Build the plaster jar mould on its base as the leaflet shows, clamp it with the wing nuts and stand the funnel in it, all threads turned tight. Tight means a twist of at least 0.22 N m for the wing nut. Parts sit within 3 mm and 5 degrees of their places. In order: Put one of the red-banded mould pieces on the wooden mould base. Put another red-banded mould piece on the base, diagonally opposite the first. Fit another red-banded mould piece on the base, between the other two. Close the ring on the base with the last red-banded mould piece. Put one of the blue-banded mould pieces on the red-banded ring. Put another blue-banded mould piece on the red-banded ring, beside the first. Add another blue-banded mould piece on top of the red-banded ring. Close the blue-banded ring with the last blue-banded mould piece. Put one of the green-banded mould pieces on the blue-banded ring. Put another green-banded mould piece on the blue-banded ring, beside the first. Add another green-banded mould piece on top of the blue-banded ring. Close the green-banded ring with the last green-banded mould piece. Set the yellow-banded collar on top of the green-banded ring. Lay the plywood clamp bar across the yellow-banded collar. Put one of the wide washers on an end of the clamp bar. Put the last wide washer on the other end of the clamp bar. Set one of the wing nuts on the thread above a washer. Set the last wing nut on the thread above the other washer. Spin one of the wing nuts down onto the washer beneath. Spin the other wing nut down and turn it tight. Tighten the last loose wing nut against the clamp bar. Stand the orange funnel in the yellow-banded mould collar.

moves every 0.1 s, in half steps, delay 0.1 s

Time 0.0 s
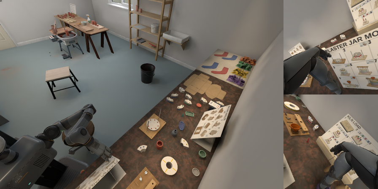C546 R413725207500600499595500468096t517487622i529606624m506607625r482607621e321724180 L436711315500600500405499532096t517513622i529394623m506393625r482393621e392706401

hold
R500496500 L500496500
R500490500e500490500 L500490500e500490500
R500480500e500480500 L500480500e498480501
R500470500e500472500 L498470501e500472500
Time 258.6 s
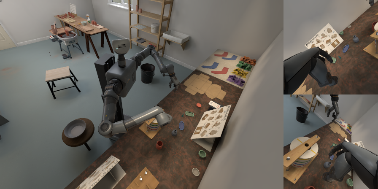C546 R548708371500600500567500574038t517509623i527583625m506544575r487540567e446670339 L589708474500600500432500574031t517486623i526422625m506456575r487460566e531651573

B523498434
B521499441
B518499450
B513499461
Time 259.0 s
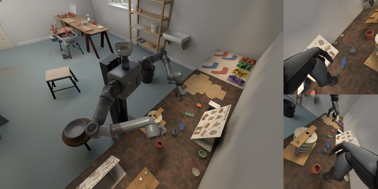C546 R534708347500600500581500559038t517509623i527583625m506544575r487540567e428670338 L596708440500600500449500586031t517486623i526422625m506456575r487460566e560651549

R500498504 B508500474
L498498504 B504500490
R500496504 L500498506
R502498504
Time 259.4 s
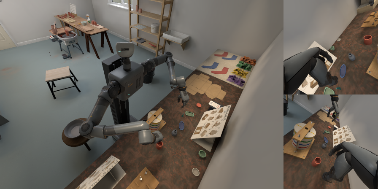C546 R527708339500600500585500552038t517509623i527583625m506544575r487540567e421670339 L597708426500600500457500590031t517486623i526422625m506456575r487460566e570651538

hold
hold
hold
R500502500 L500502500
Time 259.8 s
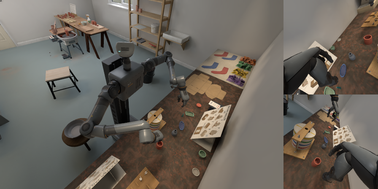C546 R528708340500600500585500552038t517509623i527583625m506544575r487540567e422670339 L597708428500600500456500590031t517486623i526422625m506456575r487460566e570650538

R500512500e500512500 L500512502e500512500
R500526502e500526500 L500526500e500526500
R500538500e500538500 L500538500e500538500
R500548498e500544500 L500546498e500546500
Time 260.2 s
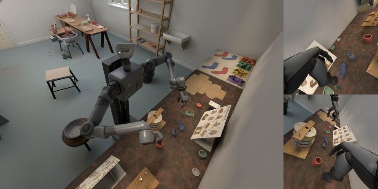C546 R528711340500600500585500552038t517509623i527583625m506544575r487540567e422673339 L597711427500600500456500590031t517486623i526422625m506456575r487460566e570653538

R500554500e500548502 L500552500e500550500
R500544502e500542500 L500544500e500542500
R500538500e500540500 L500542502e500540500
R498536500e500538500 L500538502e500538500
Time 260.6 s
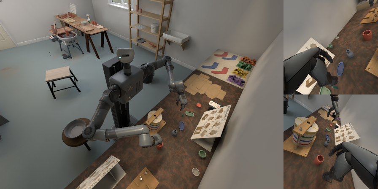C546 R528722340500600500585500552038t517509623i527583625m506544575r487540567e422683339 L597721427500600500457500590031t517486623i526422625m506456575r487460566e570663538

R500538500e500536500 L500536500e500536500
R500538500e500536500 L500536500e500536500
R500536500e500538500 L500536500e500536500
R500536500e500538500 L500536500e500536500
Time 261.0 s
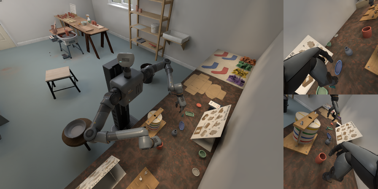C546 R528730340500600500585500552038t517509623i527583625m506544575r487540567e422691339 L597730427500600500456500590031t517486623i526422625m506456575r487460566e570672538

R500536500e500538500 L500538502e500536500
R500534500e500536500 L500536500e500536500
R500530500e500534498 L500528500e500534500
R500518500e502526498 L500518500e498526500
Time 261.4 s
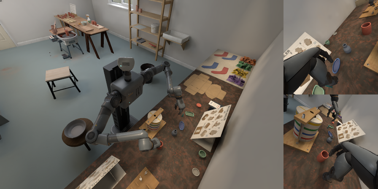C546 R528738340500600500585500552038t517509623i527583625m506544575r487540567e422699339 L597738427500600500456500590031t517486623i526422625m506456575r487460566e570680538

R500506502
hold
R498500500 L498500500
hold
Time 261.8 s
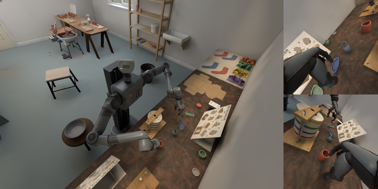C546 R528740340500600500585500552038t517509623i527583625m506544575r487540567e422703339 L597740427500600500456500590031t517486623i526422625m506456575r487460566e570683538

hold
hold
Rt500497501i500505501
Rt500489501i501513500
Rt500483500i501517499
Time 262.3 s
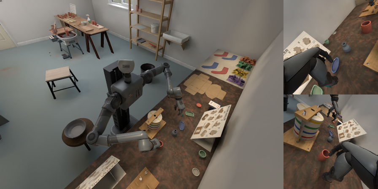C546 R528740340500600500585500552039t517509623i527584626m506544575r487540567e422702339 L597740427500600500456500590031t517486623i526422625m506456575r487460566e570683538

Rt500483498i501516498
hold
hold
hold
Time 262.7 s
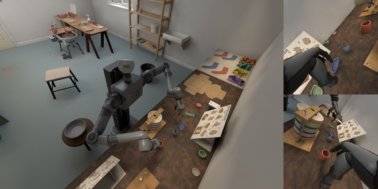C546 R528740340500600500585500552069t516489622i529604624m506544575r487540567e422702339 L597740427500600500456500590031t517486623i526422625m506456575r487460566e570683538

hold
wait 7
R502492498500506500500t500511502i499494501
R504482490500512500500t501516501i499489501
R512476472500524500500t500516497i499490500
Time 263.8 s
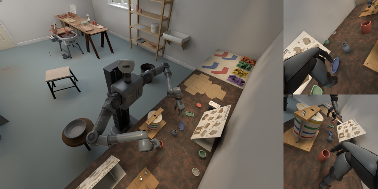C546 R528740340500600500586500552069t516488622i529604624m506544575r487540567e422702339 L597740427500600500456500590031t517486623i526422625m506456575r487460566e570683538

R523478452500536500500t500511492i499493499
R531488436500552500500t500511485i499493492
R537498426500564500500t500511488i499489487
R535504428500568500500t500511492i499489485
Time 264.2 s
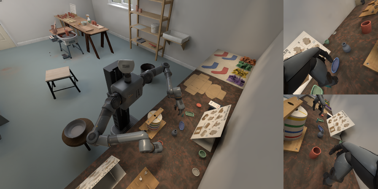C546 R532735330500600500597500526039t517510615i527588624m506544575r487540567e423701338 L597740427500600500456500590031t517486623i526422625m506456575r487460566e570683538

R533508432498570500500t500509498i499490491
R531510434498572500500t500506499i499490496 L500500500
R527512436498572500500i500499498
R521512438498570500500t501508498i500496498m500500498r500500498
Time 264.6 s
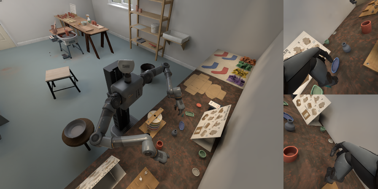C546 R540737315499600501596501473020t517522608i526573609m506544575r487540567e429702337 L597740427500600500456500590031t517486623i526422625m506456575r487460566e570683538

R517512440498570500500t500501500i500497500m500499500r500500501
R509512440498572500500t500500499i499494499m500500499r500500499
R501514440498572500500t500496501i500500501m500500501r500500501
R493514442498572500500t500501500i500497500m500501500r500500499
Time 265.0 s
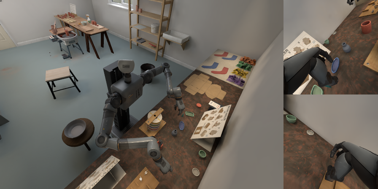C546 R543739303499600501574501433014t517526607i526570608m506544574r487540566e438706336 L597740427500600500456500590031t517486623i526422625m506456575r487460566e570683538

R485514444498572500500t500499501i500501501m500500501r500500501
R475516448500570500500
R465516452500570502500
R456514457500572502500
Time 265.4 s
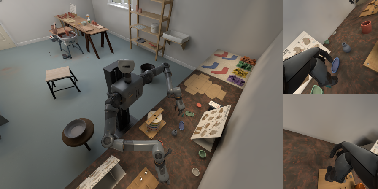C546 R540742289501600501522501402015t517524608i526568609m506544575r487540567e447709337 L597740427500600500456500590031t517486623i526422625m506456575r487460566e570683538

R452512463498572502500
R446512467498570502500e526502502
R442512471500570502500e522500502
R436512475502572502500
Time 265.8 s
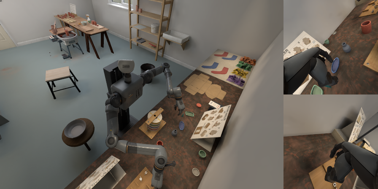C546 R530745280501600500469500405016t517524608i526569609m506544575r487540567e454711338 L597741427500600500456500590031t517486623i526422625m506456575r487460566e570683538

R434514479500572502500
R430518479500570502500
R426524479502568500500e504488496
R426532479502564502500e494470488
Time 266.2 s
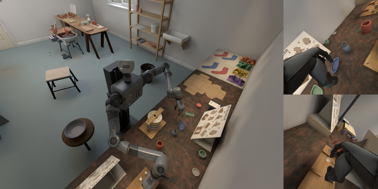C546 R517748276500600500429500430016t517524608i526569609m506544575r487540567e458712339 L597740427500600500456500590031t517486623i526422625m506456575r487460566e570683538

R430536479500558502500e494474490
R448538485500544500500e500492498
R466542492500528500500
R476552494500514500500
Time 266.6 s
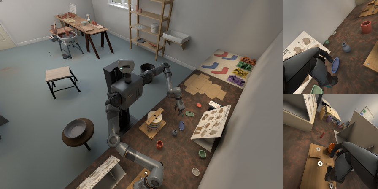C546 R501756271500600500404500472016t517524608i526569609m506544575r487540567e457708338 L597740427500600500456500590031t517486623i526422625m506456575r487460566e570683538

R482560494
R492550496
R498534500
R500516502
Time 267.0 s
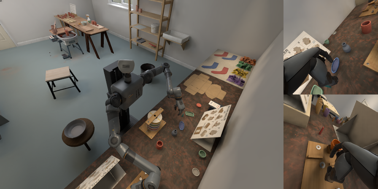C546 R497767270500600500402500478016t517524608i526569609m506544575r487540567e458712339 L597740427500600500456500590031t517486623i526422625m506456575r487460566e570683538

R498504500
hold
hold
R500500500
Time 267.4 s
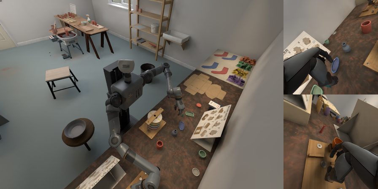C546 R497770270500600500402500478016t517524608i526569609m506544575r487540567e458713339 L597740427500600500456500590031t517486623i526422625m506456575r487460566e570683538

R502502500
R506510494
R508520488
R508530490
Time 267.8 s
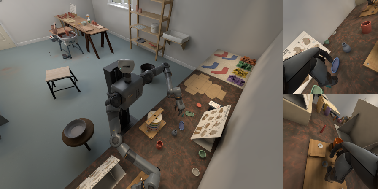C546 R498771269500600500402500478016t517524608i526569609m506544575r487540567e459713340 L597740427500600500456500590031t517486623i526422625m506456575r487460566e570683538

R506532494
R502528498
R502518500
R500508500
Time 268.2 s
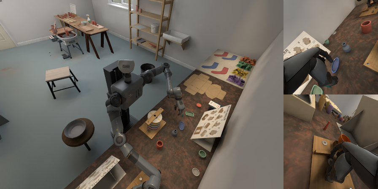C546 R499778268500600500402500478016t517524608i526569609m506544575r487540567e465714342 L597740427500600500456500590031t517486623i526422625m506456575r487460566e570683538

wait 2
Rt500503500i500498501
Rt500505500i500496501
R502504500i500495500 L500500500
Ri500495500
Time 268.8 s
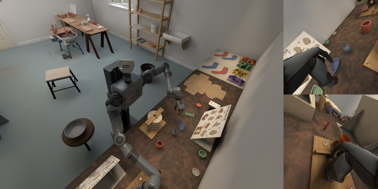C546 R498778268500600499402500478013t517526608i526567609m506544575r487540567e466714342 L597740427500600500456500590031t517486623i526422625m506456575r487460566e570683538

Ri500495500
Rt500501500i500496500
Rt500498500i500499500
Rt500501499i500498499m500500498r500500498
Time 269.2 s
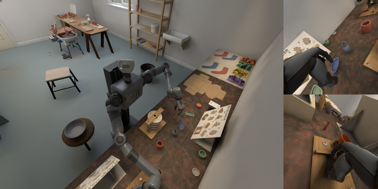C546 R499778268500600499402500478008t517528608i525562609m506544575r487540567e466714342 L597740427500600500456500590031t517486623i526422625m506456575r487460566e570683538

R502502502m500500497r500500497
R502496502t501503499i500496499m500500497r500500497
R500488500m500500497r500500497
R500482500t501503499m500500497r500500497
R498480500i500496498m500500497r500500497
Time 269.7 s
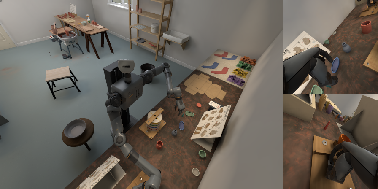C546 R499777268500600500403500478008t517528607i525562609m506544572r487540564e465714342 L597741427500600500456500590031t517486623i526422625m506456575r487460566e570683538

Rm500500497r500500497
hold
R500500500m500500497r500501498
hold
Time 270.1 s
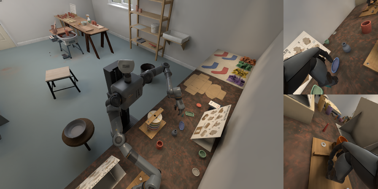C546 R499774268500600500402500478008t517528608i525562609m506544568r487540560e464713341 L597740427500600500456500590031t517486623i526422625m506456575r487460566e570683538

R500496500
R500486500
R500472500
R500458502500498500500
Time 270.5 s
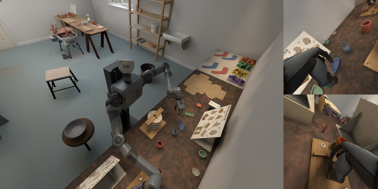C546 R499772268500600500402500478008t517528608i525562609m506544566r487541559e464713341 L597740427500600500456500590031t517486623i526422625m506456575r487460566e570683538

R504446506500492500500e472482486
R518434518500484500500e468480484
R536422534500474502500e470482488
R559422555502464500500e474470486
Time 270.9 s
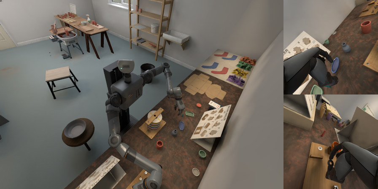C546 R502759270500600499405500469008t517528608i525562609m506544566r487541559e458709338 L597741427500600500456500590031t517486623i526422625m506456575r487460566e570683538

R579430571502454500500e482452484
R589444583500448502500e494454488
R595454587500442500500e502450490
R597464589502438500500e514436490
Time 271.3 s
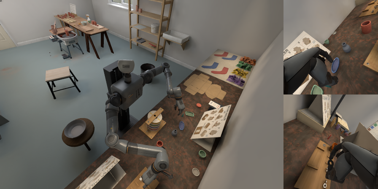C546 R517746284500600499418499442008t517528608i525562609m506544566r487541559e454701335 L597740427500600500456500590031t517486623i526422625m506456575r487460566e570683538

R593468589502436500500e520448494
R589468595502434500500e518474500
R587470601502430498500e518490502
R579468605502428498500e516490502
